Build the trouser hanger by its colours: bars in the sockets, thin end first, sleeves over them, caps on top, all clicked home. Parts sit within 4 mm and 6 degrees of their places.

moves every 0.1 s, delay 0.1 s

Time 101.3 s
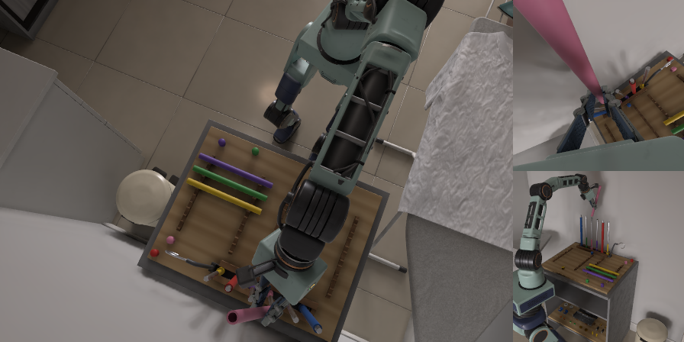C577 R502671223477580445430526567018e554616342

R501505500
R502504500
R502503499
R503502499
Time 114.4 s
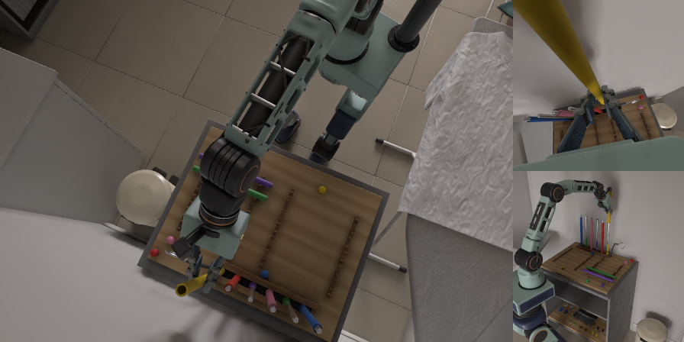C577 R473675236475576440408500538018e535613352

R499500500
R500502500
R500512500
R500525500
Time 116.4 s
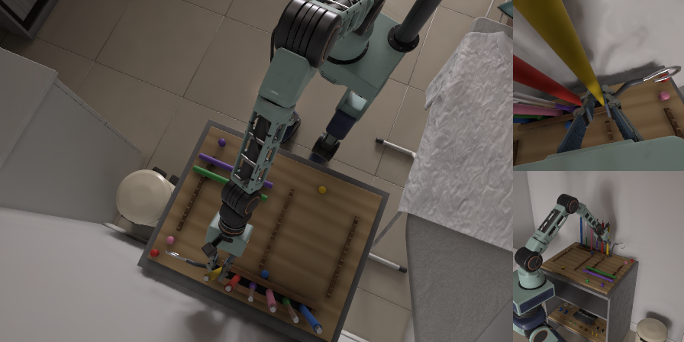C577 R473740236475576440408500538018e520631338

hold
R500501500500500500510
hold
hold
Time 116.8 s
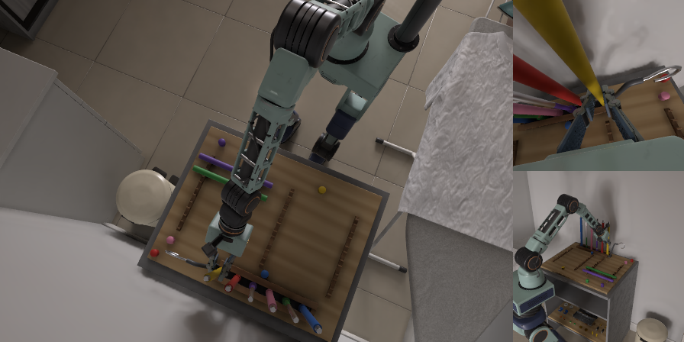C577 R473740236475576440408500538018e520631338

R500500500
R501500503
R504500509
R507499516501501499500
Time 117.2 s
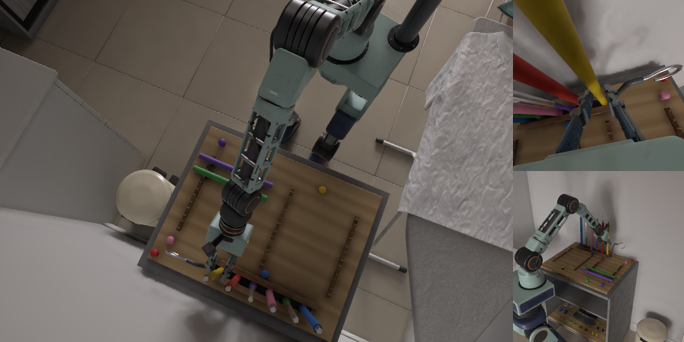C577 R473741236475576440408500538028e520631339

R510499523502503497500
R510501525503507491500
R508502524506512484500
R506503523509516479500
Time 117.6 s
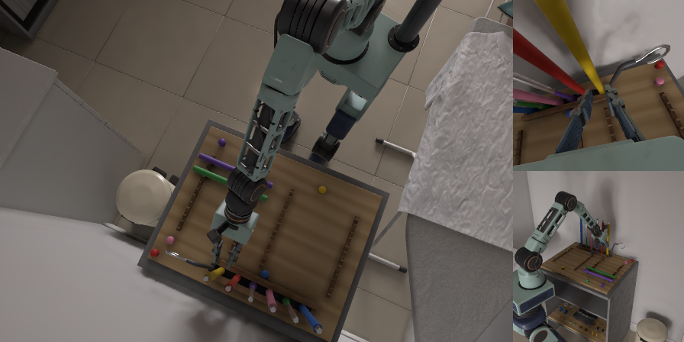C577 R477741246477579443410505543028e521626343

R506503524510518476500
R506503528510518475500e501502498
R505504533510518475500
R506506535510519475500
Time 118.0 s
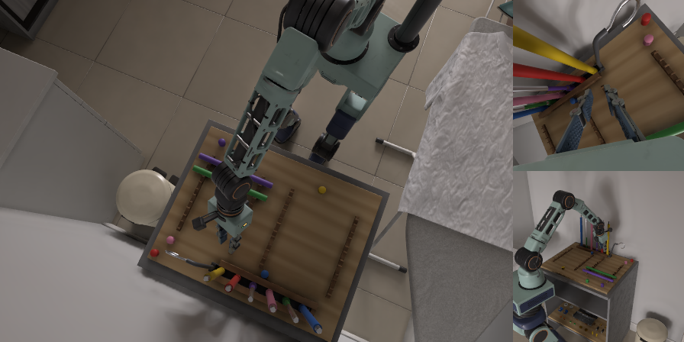C577 R479742257494591459430525567028e524625343

R505507538510519475500
R505507538510518475500
R505508539510518475500
R505509538510519474500
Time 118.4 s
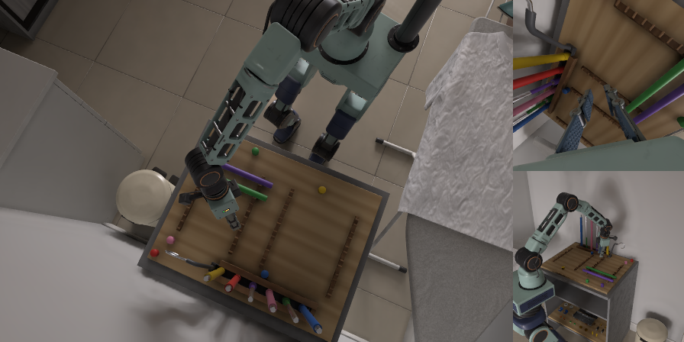C577 R482744273519594471463534587028e517628344

R505509536510519475500
R505510532510518475500
R504510528510518475500
R503511523510518475500
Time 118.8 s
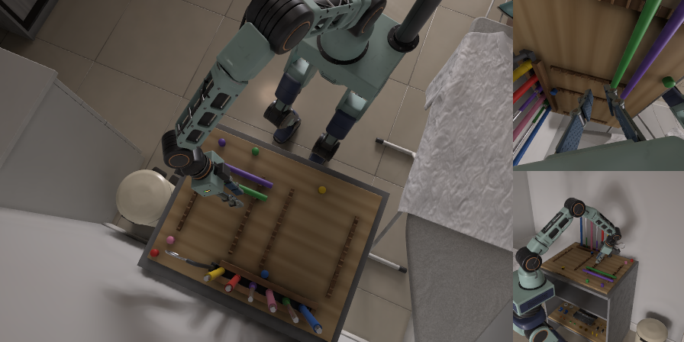C577 R484748288546585475502527596028e507634347

R503511517509518476500
R502511511508515479500
R501508506506511485500
R501504502503506491500
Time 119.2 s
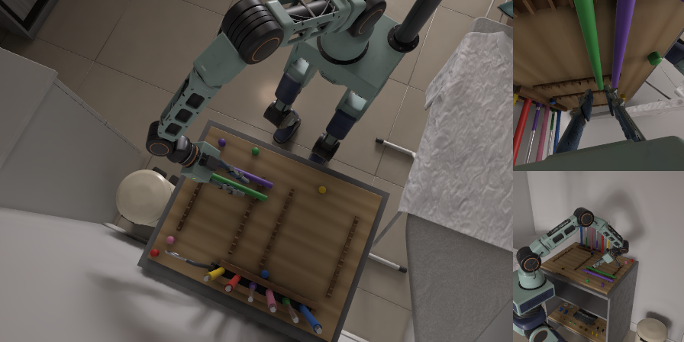C577 R485752296567569471534507594028e495646349

R501501500501503497500
hold
R500500500
hold
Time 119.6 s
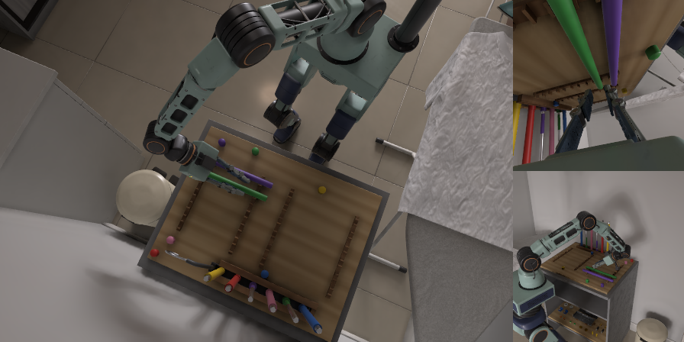C577 R486753296570564469540501592028e493649349

hold
hold
R500510500
R500520501501499500500
R500522501
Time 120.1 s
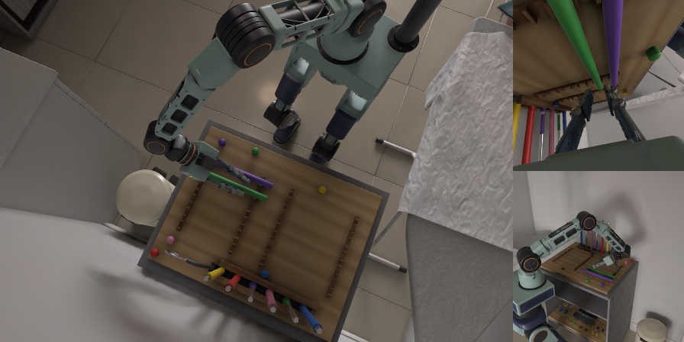C577 R486755296570564469539501592028e492651349

R500519500
R500514500
R499509500
R500505500
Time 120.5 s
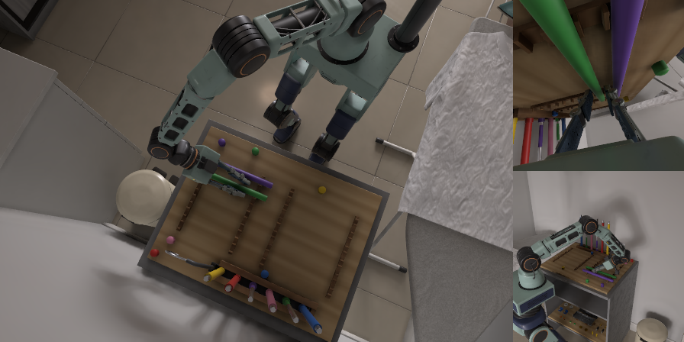C577 R485763297571564470539500592028e490657348

R500503500
hold
hold
R500500500500500500487
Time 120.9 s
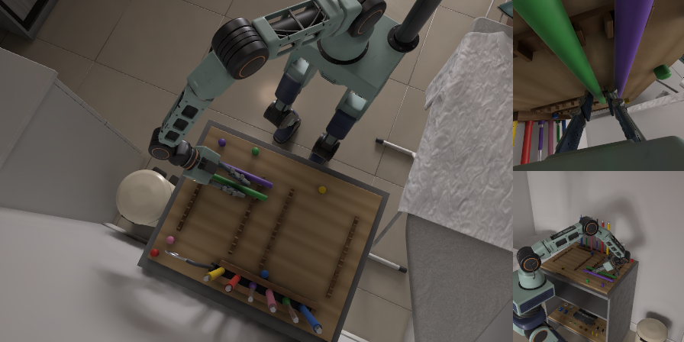C577 R485765297570564470539500592028e490658347

hold
hold
hold
hold
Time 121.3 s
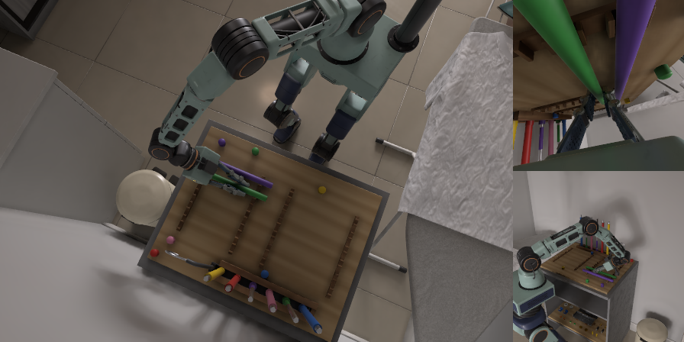C577 R485765296570564470539501592018e490658347

R500500501500500500495
hold
hold
R500488501
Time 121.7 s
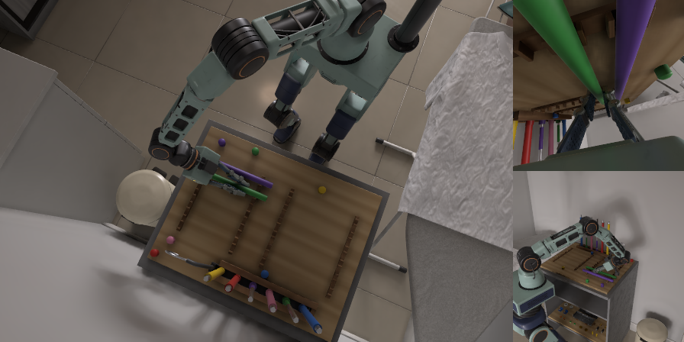C577 R485765296570564470539501592018e490658347

R501475500499498503500
R503462494495493511500
R506455487492488518500
R510448478490486521500
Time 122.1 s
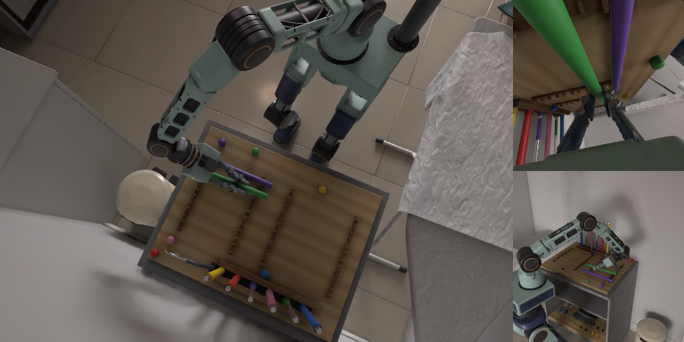C577 R486755296567568470535507594018e494648349

R514447472490487521500
R516447467491488519500
R517448465492489517500
R516450464493489516500
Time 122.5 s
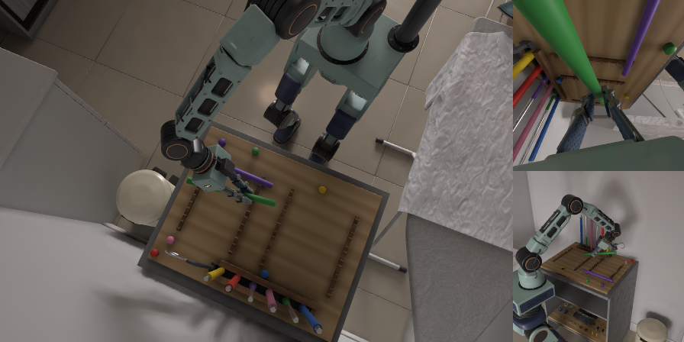C577 R492733284549582471510528595018e513626351

R517451463492490516500
R518452461492491515500
R518453460492491515500
R518453458492490516500
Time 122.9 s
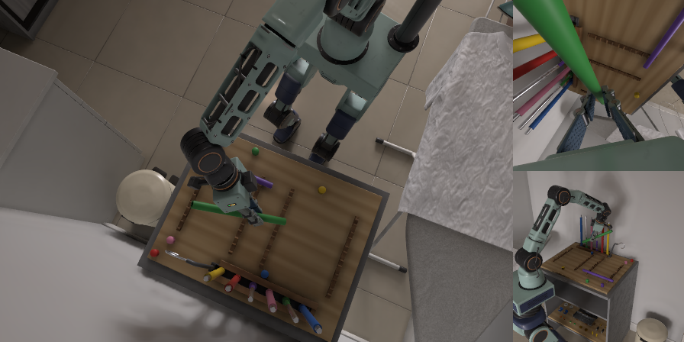C577 R499711268532589467488538592018e528616354

R518455458493490516500
R518455457492490516500
R517457456491490517500
R516458454490489518500
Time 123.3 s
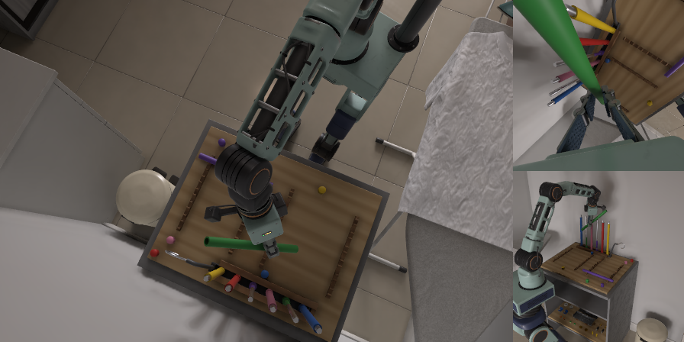C577 R507691250515591461464542583018e537613353

R515460452490487520500
R513467452489486522500
R510474455488486524500
R504485465489487521500
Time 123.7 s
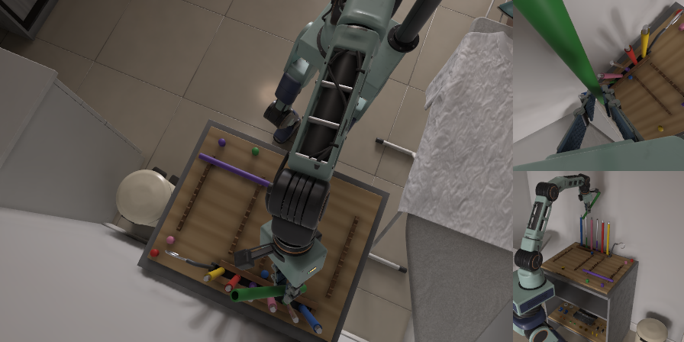C577 R514674230497586450437538568018e544614347

R500496478491490516500
R497501489495494509500
R499501498498498503500
R499501501
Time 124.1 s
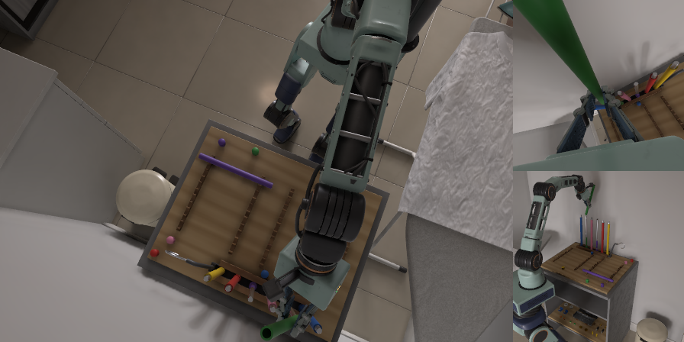C577 R515670218486577438420528553018e548614346

hold
hold
R500500500
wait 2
R500503500
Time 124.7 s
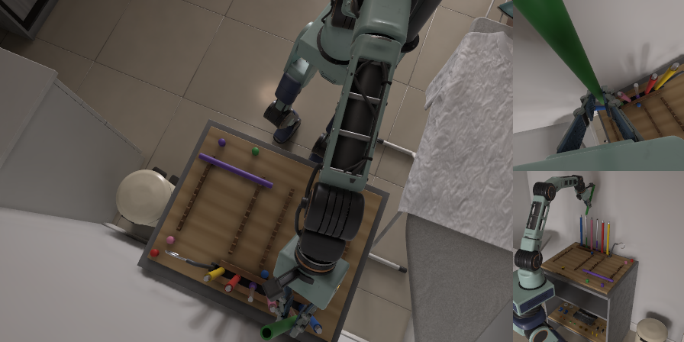C577 R514670219486577438420528553018e548614346

R499505500
R499506500500501501500
R500505500
R502504499
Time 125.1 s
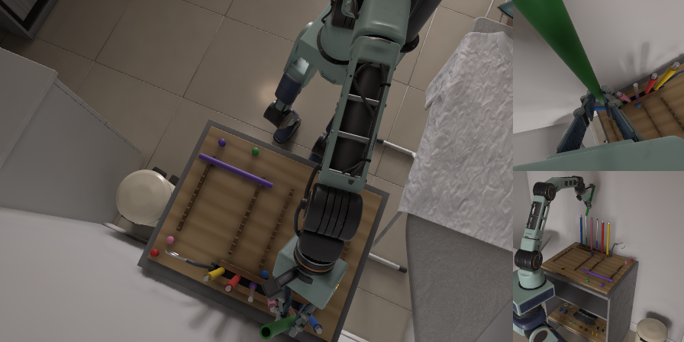C577 R514672219485577438420527553018e548614346

R502503499
R502502499
R504501498501500501500
R508501497504500507500
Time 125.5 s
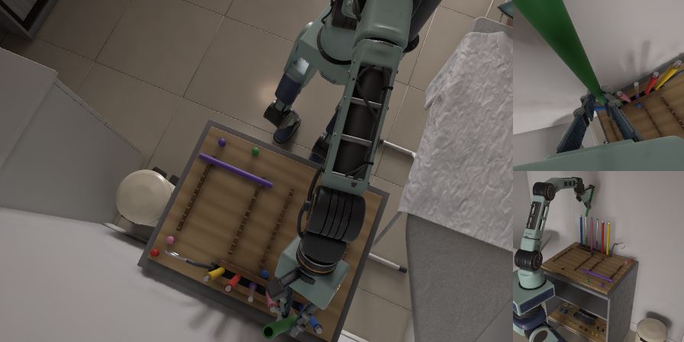C577 R515673218484577438420527553018e549614346

R512501495506499513500
R513503494507500516500
R511503495506500515500
R507502497504500510500
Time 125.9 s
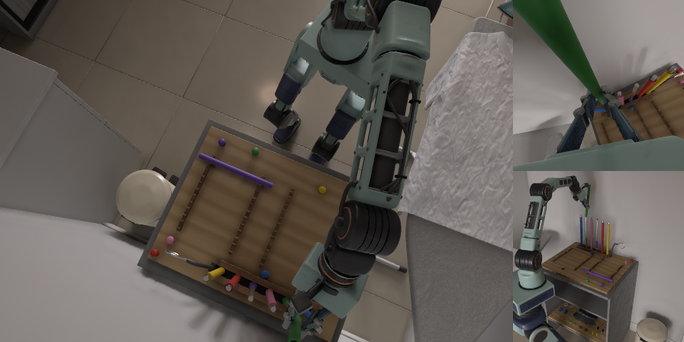C577 R519674216472578444417509555018e556617341

hold
hold
hold
R500500500
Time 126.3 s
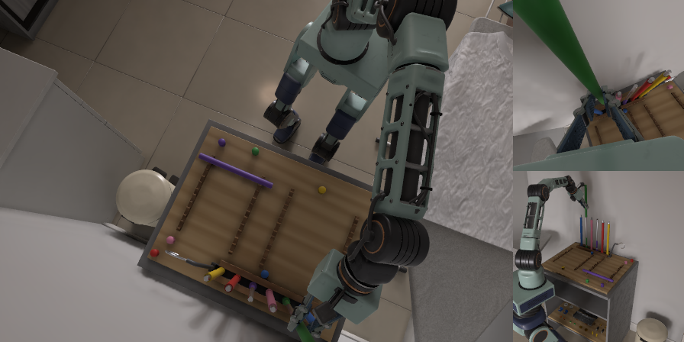C577 R520675216465577447416500555018e559619339

hold
hold
R500508500
R500517500
R500529500
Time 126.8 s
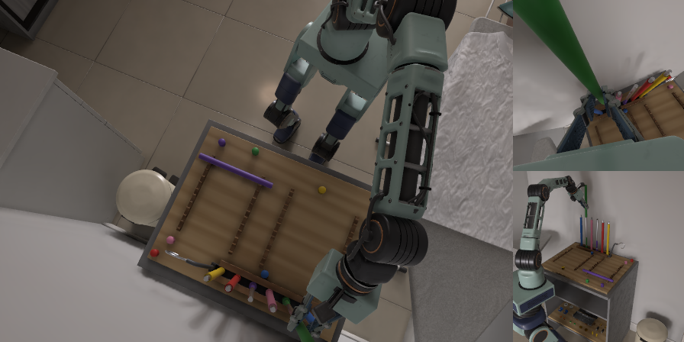C577 R520676216465577447416500555018e559619339

R500539500
R500545500
R501546500
R501545501
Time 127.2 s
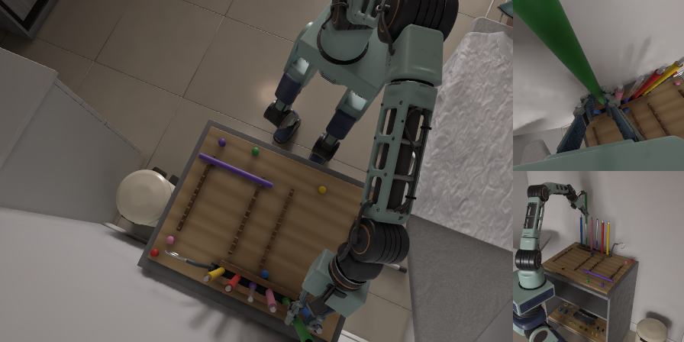C577 R520692216465577447416500555018e560620337

R500545501
R500546500
R500546500
R501545500
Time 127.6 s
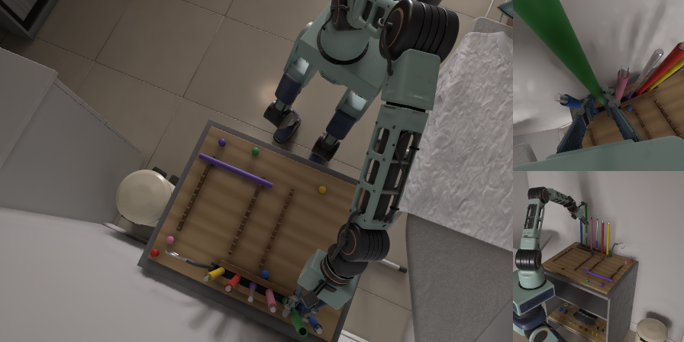C577 R520712216465577447416500555018e563625332

R501544500
R500542501
R500538501
R501526500
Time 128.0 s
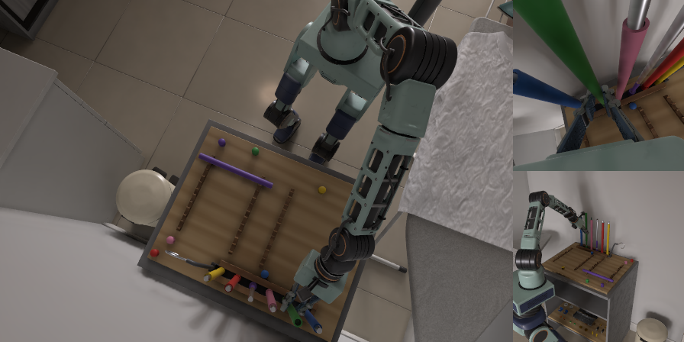C577 R520731216465577447417500555018e565633325

R500516500
R500509500
R500506500
hold
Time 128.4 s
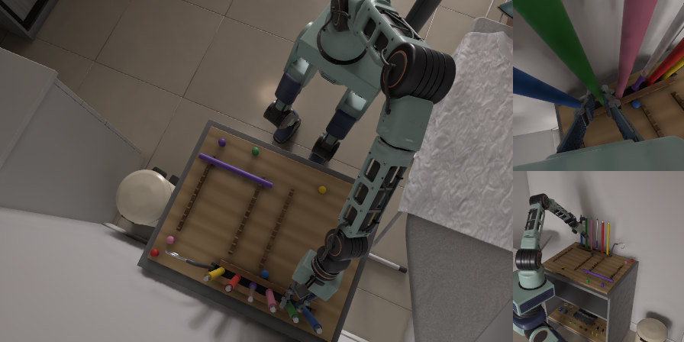C577 R520740216465577447417500555018e567638322

hold
R500501501500500500510
hold
hold
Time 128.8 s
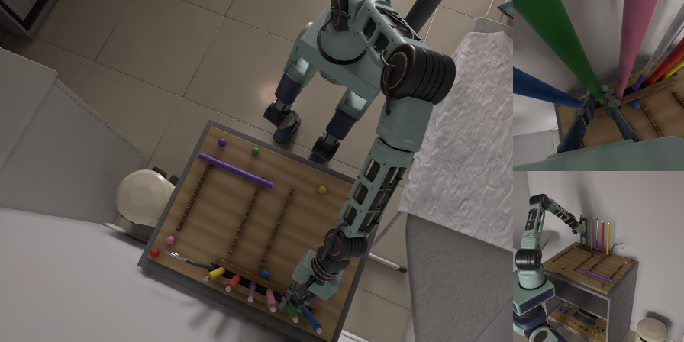C577 R520740216465576446416500555018e567638322

hold
R501499500
R504499505
R507500511500500499500
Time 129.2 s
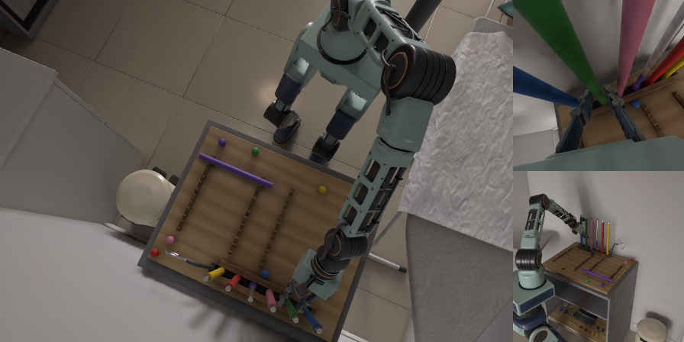C577 R520741216465577446417500555028e567638322

R511500518501502497500
R512501525502504494500
R507501528504509487500
R498502529507514480500
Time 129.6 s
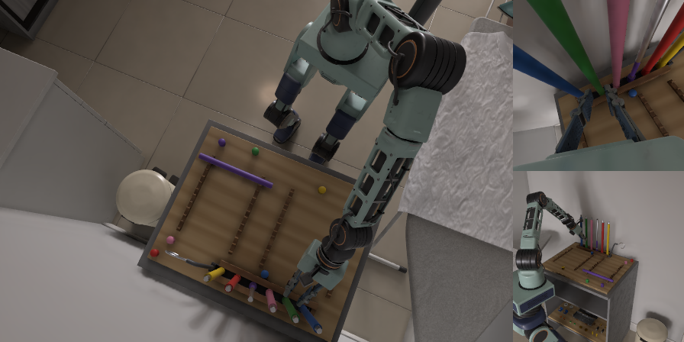C577 R525741224467579448418503557028e569633326

R489503536508516476500
R483503544508517474500
R479503551508517474500
R476504555508516474500
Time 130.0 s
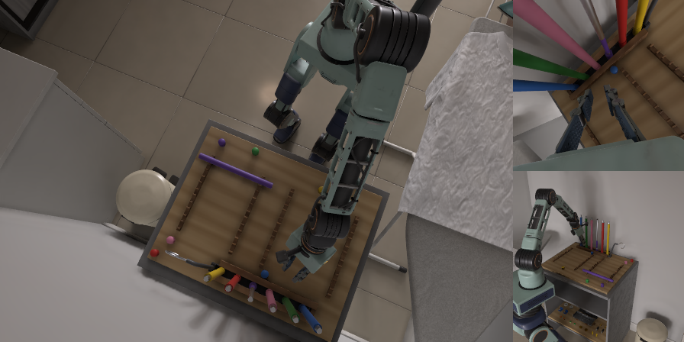C577 R521742240485592463438520576028e550625333

R474505558507516474500
R472505558507516475500e453496527
R472507559507515476500
R472508558507515476500
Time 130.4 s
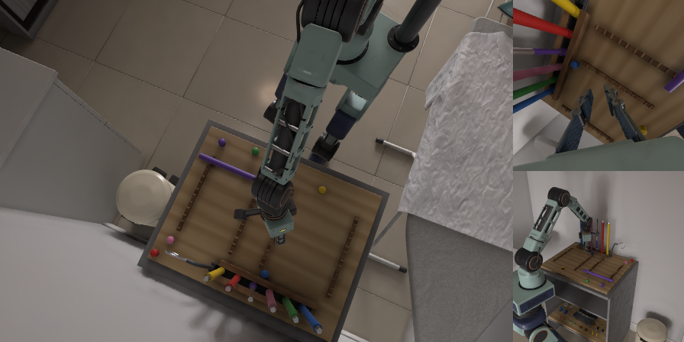C577 R511744264512596473468529590028e528621345

R472508557508516476500
R472509556508516475500
R474510551508516474500
R476511547508517474500
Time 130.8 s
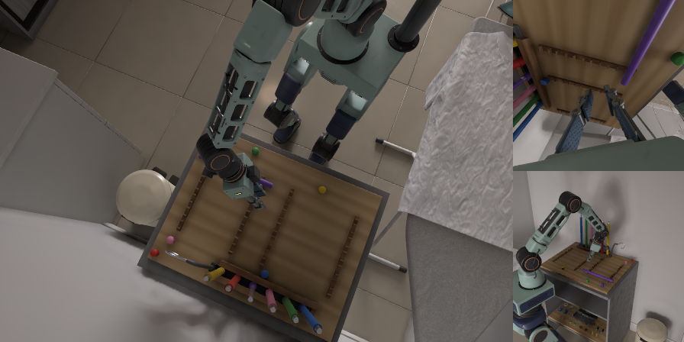C577 R499747288540589477500525597028e510625355

R482512537508517474500
R487511527507516476500
R492510516506513481500
R497506507504508488500
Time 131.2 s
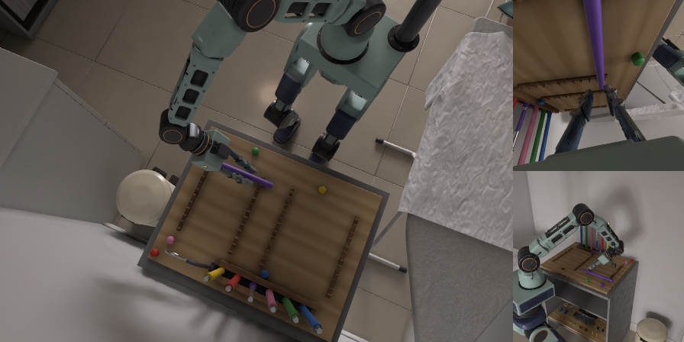C577 R491752305565571473532508595028e493638361

R500503502502504494500
hold
hold
hold
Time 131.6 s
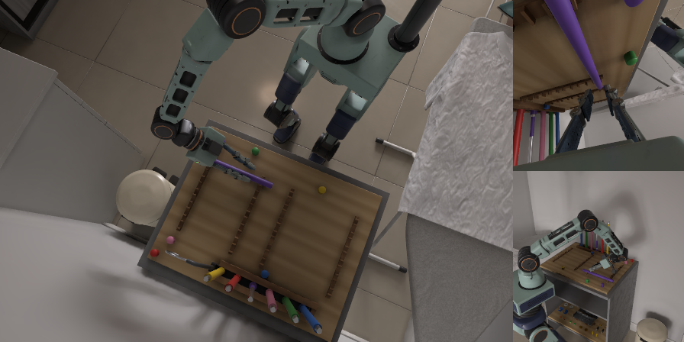C577 R490753307571564470540500592028e488644362

hold
hold
R500510500
R500520500500499501500
R500523499
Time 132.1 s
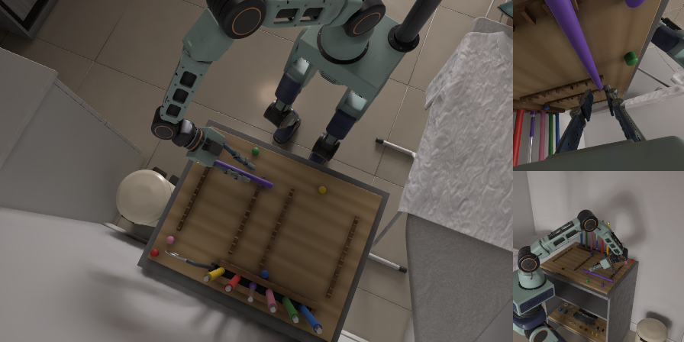C577 R490755307571564470539500592028e488645362

R500519500
R499514500
R499510500
R500506500
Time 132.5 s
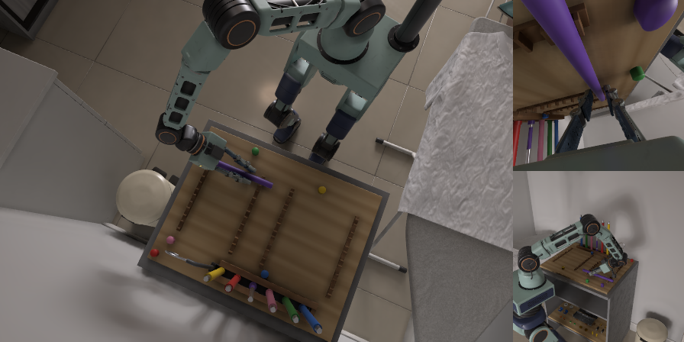C577 R490763307571564470539500592028e485651360

hold
hold
R500500500500500500487
hold
